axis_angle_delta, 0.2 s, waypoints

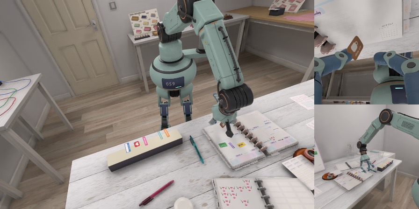R 420 202 829, -51 2 -86, -42 -88 23, 93, tips 0 -30 148, 18 10 147, -98 56 127. Base. Camera 942 23 1353, -78 -14 -62, -6 99 -14

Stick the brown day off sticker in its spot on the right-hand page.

gripper: 10.7; thumb: 0.0 -2.2 0.0; index: 0.1 0.1 0.0; middle: 0.1 0.0 0.0
base: 0.0 0.0 0.0
